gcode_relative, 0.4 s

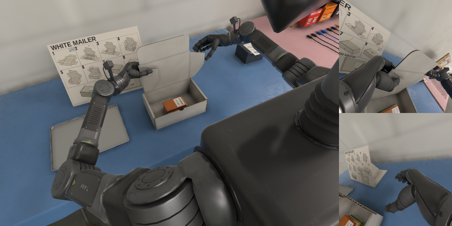R 650 -222 917, -4 82 -58, 100 5 0, 88, tips 15 -4 124, 21 98 126, 4 98 125, -12 99 121, -27 95 107. L 584 71 969, -9 -96 -25, -100 10 -1, 5, tips 14 -38 123, 20 -57 125, 4 -57 124, -12 -57 121, -27 -57 109. Base. Camera -39 228 1454, 59 -22 -77, -41 -91 -6

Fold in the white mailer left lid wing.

T1 G91 G1 X0.0 Y0.0 Z0.0 A0.0 B0.0 C0.0 S87.8
T2 G91 G1 X0.7 Y20.9 Z0.7 A5.3 B-0.5 C0.3 S10.5
T2 M100 (thumb) -0.2 4.9 1.3
T2 M100 (index) 0.1 -5.8 1.2
T2 M100 (middle) -0.2 -5.6 1.2
T2 M100 (ring) -0.1 -4.3 0.3
T2 M100 (little) 0.1 -3.2 0.0
